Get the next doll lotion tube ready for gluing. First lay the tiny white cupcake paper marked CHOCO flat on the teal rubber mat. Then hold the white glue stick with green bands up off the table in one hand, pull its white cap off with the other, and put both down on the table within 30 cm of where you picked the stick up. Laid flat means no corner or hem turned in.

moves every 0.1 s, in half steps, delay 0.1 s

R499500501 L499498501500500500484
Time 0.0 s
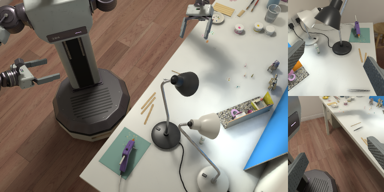C561 R400756425576538552562481424104e294760412 L546761467472531409416538539104e511728574

L500498503500498500500
L503502503501496501469
R496498502 L510506504503492503500
L519508506503486506469
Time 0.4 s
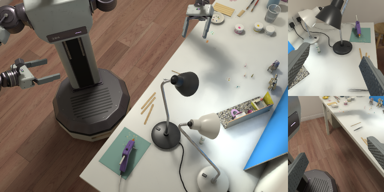C561 R400756425576538552562481424104e294760412 L547762467474531409415537537077e511728574

L529512508506480508500
L537518510506474511476
L543524513507470512500
L547526514509466514500
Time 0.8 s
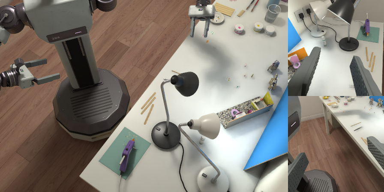C561 R400756425576538552562481424104e294760412 L554766469487534407408530524044e510729576

L549530513512464514500
L548534510510462512500
L547540505509462514500
L544544503509462514496
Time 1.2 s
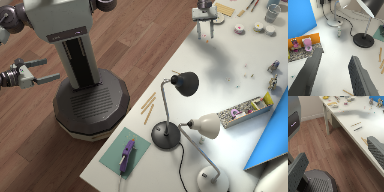C561 R400756425576538552562481424104e294760412 L564773471506540408402519502044e509729576

L540548499509462514500
L535552495509462514500
L532556495509462514500e515518490
L531558493510462512500
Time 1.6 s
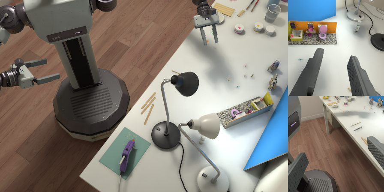C561 R400756425576538552562481424104e294759412 L572783470525547415403510477040e511731575

L531560493510462512500
L531560493509462511495
L531560493509462511500
L529558492509462514500
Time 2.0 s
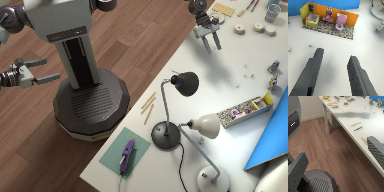C561 R400756425576538552562481424104e294759412 L578794468539553425410505456040e515733571

L530558495509462514500
L530558495510462512500
L528560496510462512500
L528560496509462511493
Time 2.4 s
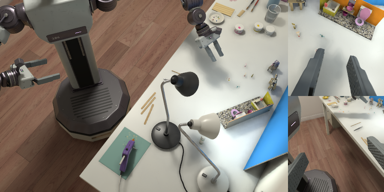C561 R400756425576538552562481424104e294759412 L585808466552563443426500433035e524736560

L528558496507462512500
L525558496509462514500
L524554495510464512500
L521552498509466511500
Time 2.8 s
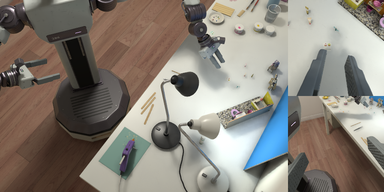C561 R400756425576538552562481424104e294759412 L590818466558570459443499418031e529739551

L518544498506470508500
L514536500506476508500
L508524500504482507500
L506516500504488504500
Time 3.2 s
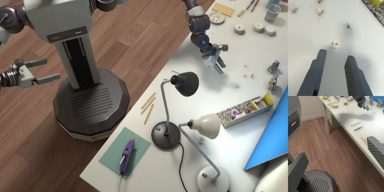C561 R400756425576538552562481424104e294759412 L594828465560576474461499408031e535744537

hold
L500502500
hold
hold
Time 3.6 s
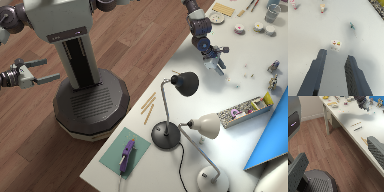C561 R400756425576538552562481424104e294759412 L595829465560576476463500407031e536744535

hold
hold
hold
L496496502
L494494503
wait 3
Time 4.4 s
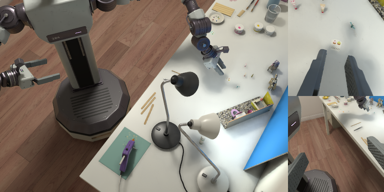C561 R400756425576538552562481424104e294759412 L594828465560576476463500407031e536744536

L504502498
L510508495
L518516492
L524520489
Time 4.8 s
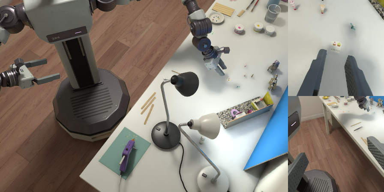C561 R400756425576538552562481424104e294759412 L596830464560576476463500407031e536745535

L529524486
L531524485
L526524486
L521518492
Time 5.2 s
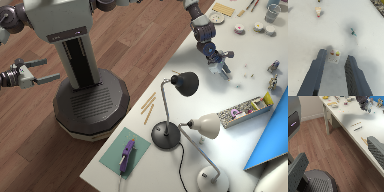C561 R400756425576538552562481424104e294759412 L602836461560577476463500407031e537748528

L514510497
L507504498
L503500500
L500498500
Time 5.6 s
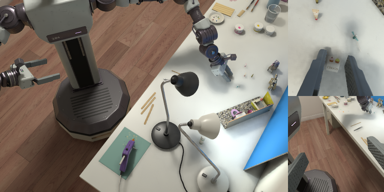C561 R400756425576538552562481424104e294759412 L605838460560576476463500407031e538749526

hold
hold
L499500501
L499504501
L499506501
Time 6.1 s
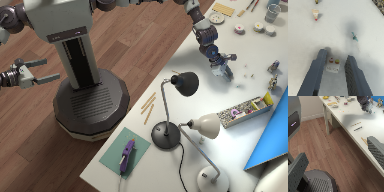C561 R400756425576538552562481424104e294759412 L605838460560576476463500407031e538749525

L497508500
L497508500
L497508500
L499498501
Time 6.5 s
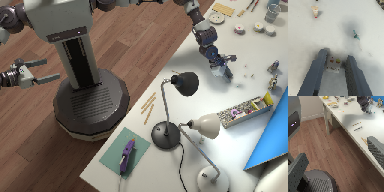C561 R400756425576538552562481424104e294759412 L605840460560576476463500407031e538750524

hold
hold
hold
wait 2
L500496500500500500494
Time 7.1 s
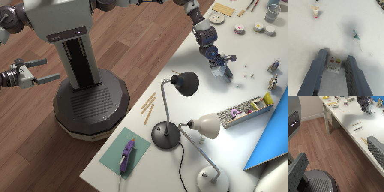C561 R400756425576538552562481424104e294759412 L605840460560576476463500407031e538750525

hold
L500498500
L500500500
hold
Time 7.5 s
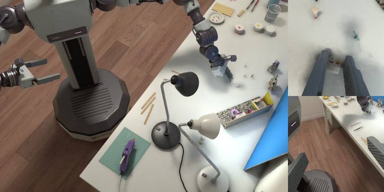C561 R400756425576538552562481424104e294759412 L605840460560577476463500407025e538750524

hold
hold
L499498501500500500496
hold
hold
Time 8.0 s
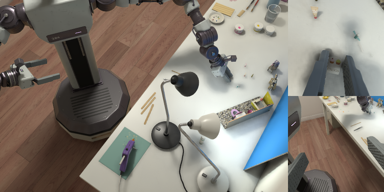C561 R400756425576538552562481424104e294759412 L605840460560577476463500407022e538750524

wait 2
L497494500
L496488502
L496478502
L497468503
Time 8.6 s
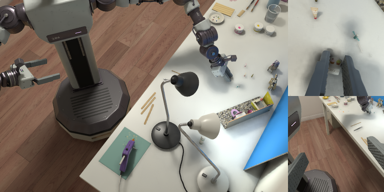C561 R400756425576538552562481424104e294759412 L605838460560577476463500407021e538749525

L499454501
L499442501
L499436501
L497438500
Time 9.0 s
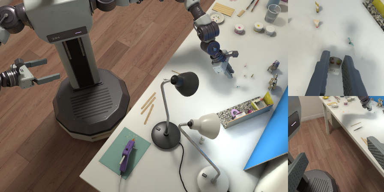C561 R400756425576538552562481424104e294759412 L605828460560577476463500407021e537746529

L500452500
L500468500
L499482501
hold
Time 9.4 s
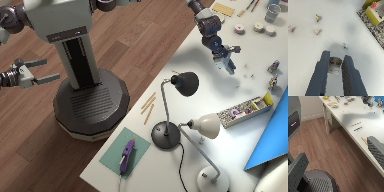C561 R400756425576538552562481424104e294759412 L605822460560577476463500407021e537745530

L499496501
hold
hold
hold
L489498498499502499500
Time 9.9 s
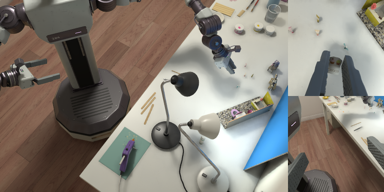C561 R400756425576538552562481424104e294759412 L605821460560577476463500407021e537745530

L479498494499504499500
L463498487500510500500
L448500479500516500500
L427502470500522500500
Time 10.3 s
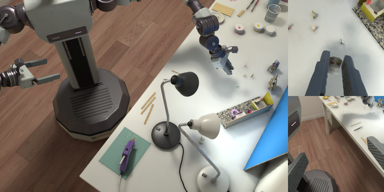C561 R400756425576538552562481424104e294759412 L599821458558576472457500410021e536744532

L412504465500526500500
L400502458500530500500
L388504456499534501500
L384504454499534501500
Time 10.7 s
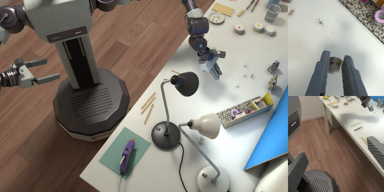C561 R400756425576538552562481424104e294759412 L581823450552576461440500420021e536744535

L384504454500536500500
L382504453500536500500
L382504453500536500500
L381504455499536501500
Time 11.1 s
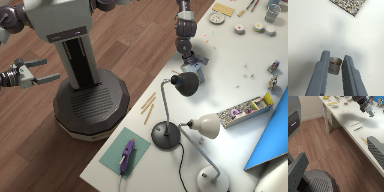C561 R400756425576538552562481424104e294759412 L558824440541576450423500436021e536744534

L380506456500536500500
L382504456500534500500
L381504455500534500500
L382504456500536500500
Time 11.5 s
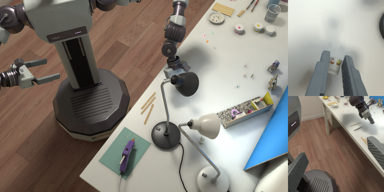C561 R400756425576538552562481424104e294759412 L535825431529576442410500456021e537747528

L381504457499536501500e507516446
L381504457499536501500
L381502457500536500500
L380506459500536500500
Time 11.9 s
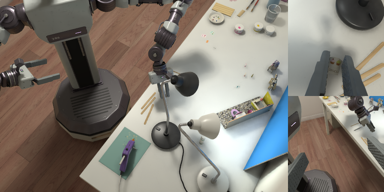C561 R400756425576538552562481424104e294760412 L511826423513576437402500479021e539751516

L384504457500532500500
L389504451500528500500
L396502444500522500500
L406504434499516501500
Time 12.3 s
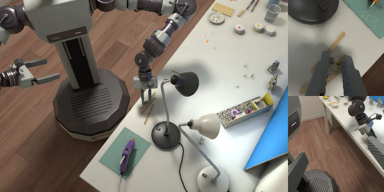C561 R400756425576538552562481424104e294759412 L490827413501576435400501499021e537756498

L415502426e466514375
L428502416500500500500
L437500409500492500500
L446500403500488500500
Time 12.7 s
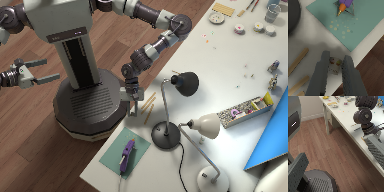C561 R399756425576538552562481424104e294759412 L476828399499576435400500501021e532758479

L447500401500484500500
L448500400500484500500
L448500400500484500500
L454500405499484499500
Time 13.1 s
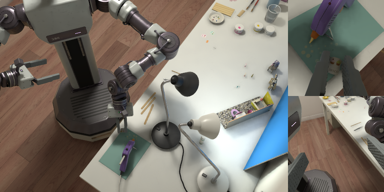C561 R399756425576538552562481424104e294759412 L465829376506576436400500490021e513759451

L457498414499486499500
L467498430500488500500
L474498446500490500500
L483500462
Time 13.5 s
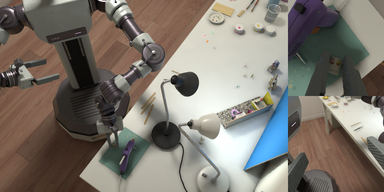C561 R399756425576538552562481424104e294759412 L457829361512576437402500482021e499760439

L489498476497496500500
L495498490
hold
hold
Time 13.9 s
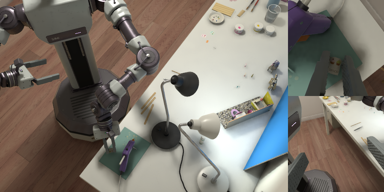C561 R399756425576538552562481424104e294759412 L455829357513576436402500480021e496760437

hold
hold
hold
L504498504
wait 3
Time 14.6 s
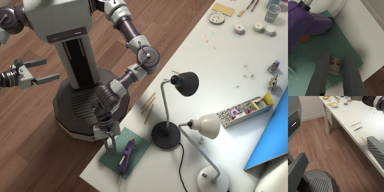C561 R399756425576538552562481424104e294759412 L456829358513576436402500480021e497760437

L501504501
L501510499
L500520497
L501528496
L500532497501502501500
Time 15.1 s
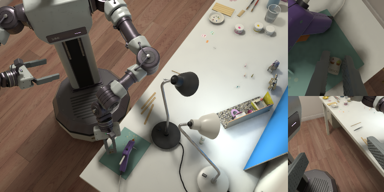C561 R399756425576538552562481424104e294759412 L456832357513576436402500480021e496762437

L501530499
L501524499
L501518501
L500510503
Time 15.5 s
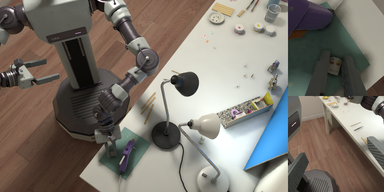C561 R399756425576538552562481424104e294759412 L456838356512576437402500481021e495765438

L500504503500500500504
hold
L500496503500500500507
hold
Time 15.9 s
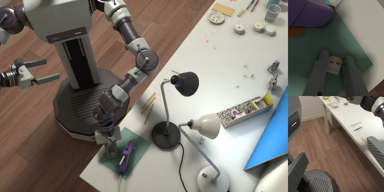C561 R399756425576538552562481424104e294759412 L456839356512576437402500481025e495765438

L500494503500500500504
L500492503
L500492503e496490496
L502494504
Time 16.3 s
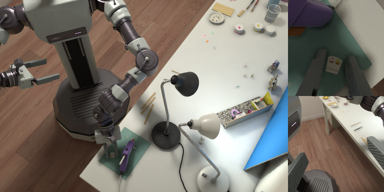C561 R399756425576538552562481424104e294759412 L456838356512577437402500481033e495765438

hold
hold
hold
L499492507
L499484516
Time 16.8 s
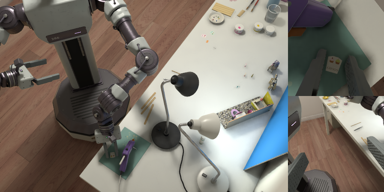C561 R399756425576538552562481424104e294759413 L456838356512577437402500481033e495763438

L498474528497502500500
L497470544497506500506
L497468565496514499500
L497470582494520500500
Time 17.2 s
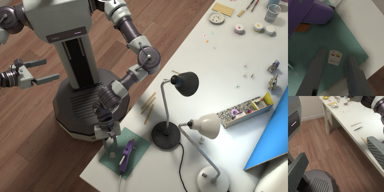C561 R399756425576538552562481424104e294759412 L455834361511576436402500482033e498762439

L501478599492528500500
L502486609492532500503
L507494616490536499500
L514498611490534502500
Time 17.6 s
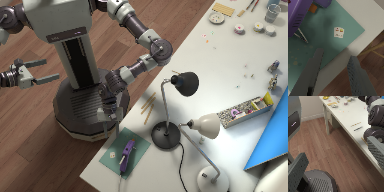C561 R399756425576538552562481424104e294759413 L455829381498572431400500502042e517762456

L532500598490530502500
L552498579489524503500
L577498558487514502500
L595500545487508502500
